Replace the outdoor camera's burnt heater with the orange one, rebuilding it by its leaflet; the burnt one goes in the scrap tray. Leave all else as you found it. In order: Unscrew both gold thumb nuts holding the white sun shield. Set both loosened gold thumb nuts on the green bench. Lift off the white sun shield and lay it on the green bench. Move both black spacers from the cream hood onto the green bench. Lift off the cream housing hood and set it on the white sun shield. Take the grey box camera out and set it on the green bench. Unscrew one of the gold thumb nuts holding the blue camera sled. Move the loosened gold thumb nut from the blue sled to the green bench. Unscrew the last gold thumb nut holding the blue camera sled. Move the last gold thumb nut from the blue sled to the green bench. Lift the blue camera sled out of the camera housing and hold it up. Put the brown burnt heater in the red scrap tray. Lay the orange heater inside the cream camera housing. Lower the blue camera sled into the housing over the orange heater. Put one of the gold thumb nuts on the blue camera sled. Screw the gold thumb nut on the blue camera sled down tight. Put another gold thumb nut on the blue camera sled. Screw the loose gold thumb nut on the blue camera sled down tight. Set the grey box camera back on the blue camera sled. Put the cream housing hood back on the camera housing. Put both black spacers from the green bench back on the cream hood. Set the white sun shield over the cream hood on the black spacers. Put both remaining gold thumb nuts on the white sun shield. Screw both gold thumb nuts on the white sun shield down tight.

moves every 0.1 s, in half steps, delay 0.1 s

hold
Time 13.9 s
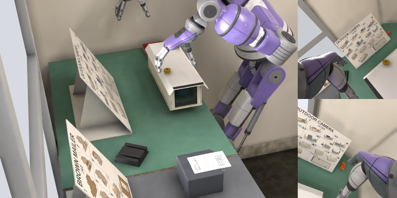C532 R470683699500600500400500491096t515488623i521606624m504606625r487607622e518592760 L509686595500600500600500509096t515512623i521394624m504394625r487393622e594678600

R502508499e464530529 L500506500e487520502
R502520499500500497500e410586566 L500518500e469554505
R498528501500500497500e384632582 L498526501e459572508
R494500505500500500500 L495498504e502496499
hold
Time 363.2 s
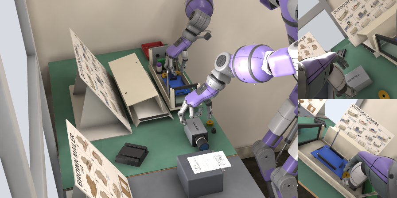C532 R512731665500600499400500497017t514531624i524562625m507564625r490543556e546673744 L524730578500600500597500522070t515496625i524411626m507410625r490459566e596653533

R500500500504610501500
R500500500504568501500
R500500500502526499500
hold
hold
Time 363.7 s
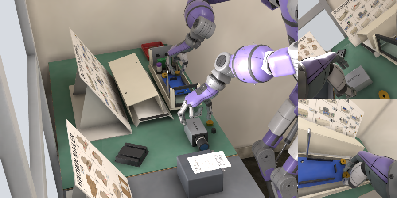C532 R512731665500600500407500537017t515531624i524562625m507564625r489543556e540678731 L524730578500600500597500522070t515496625i524411626m507410625r490459566e596653533

Rt502510497i498495498m499494498
R498502501502496500500t500503499i500499499m500498499
Rt500499500i500501500m500501500
R500502502500488500500t500499500i500502500m501502500
R500502500500452498500t500499500i500502500m500503500
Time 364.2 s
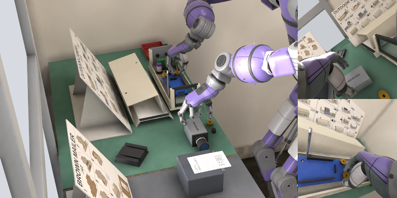C532 R512731665500600500404500529021t515528625i524564625m507565625r489543556e540678732 L524730578500600500597500522070t515496625i524411626m507410625r490459566e596653533

R500502500500414498500t500498500i500503500m500503500e534466576
R500500502500394500500t500496500i500506500m500504500r500499502
R501498502498388500500t500496500i500505500r500499505
R502500500499390498500t500498500r501497506e543460563
R500500498499396498500r501498506e527452543
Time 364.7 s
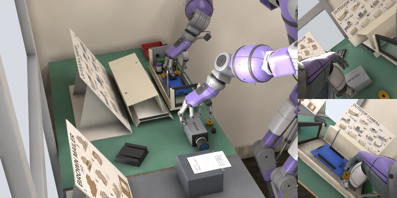C532 R512732666501600502415501448030t515524625i524569625m507568625r490541560e550669750 L524730578500600500597500522070t515496625i524411626m507410625r490459566e596653533

R498500500498408500500i499500500m500501500r500499505
R498498501498416500500t500501500
R500500502498422500500r500500502
R498498500498424500500
R498498500498422500500
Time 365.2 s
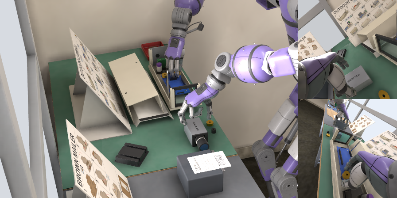C532 R512731666500600501479501402030t515525625i523569625m507569625r490540566e550663752 L524730578500600500597500522070t515496625i524411626m507410625r490459566e596653533

R500500498500420498500e478526472
R500500498500410500500
R500500498500398500500
R500500498499388498500
R502500499500386498500t500502500i500499500m500499500
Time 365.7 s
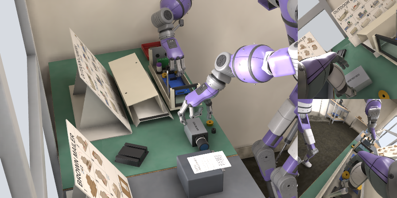C532 R512731666501600500560500420030t515525625i523569625m507569625r490540566e542669739 L524730578500600500597500522070t515496625i524411626m507410625r490459566e596653533

R500500500500418500500t500506500i500496500m500496500
R500500500502460500500
R500500502502486500500t500505500i500496500m500496500
R502500500502494500500t500500499i500496500m500496500
R500500500502496500500i500496500m500496500
